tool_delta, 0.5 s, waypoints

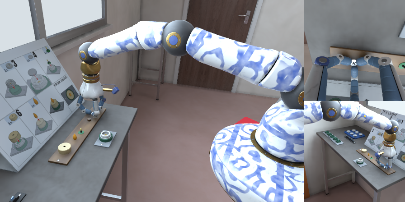R -196 478 729, 0 100 1, -53 1 -85, 14, tips 0 -16 133, 12 7 132, -13 8 132. Camera 487, 4 48 88, 100 -8 0

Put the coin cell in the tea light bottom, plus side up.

R546528450500500500486t500510493i487493491m512492490
